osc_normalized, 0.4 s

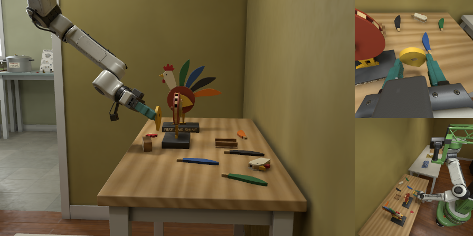R 606 257 925, 83 -31 -46, -18 -94 30, 50. Base. Camera 767 -1060 1175, -6 98 -19, 100 6 0

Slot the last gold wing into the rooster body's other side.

[-0.031, 0.236, 0.010, -0.448, 0.046, 0.096, 0.14, 0.000, 0.000, 0.000]
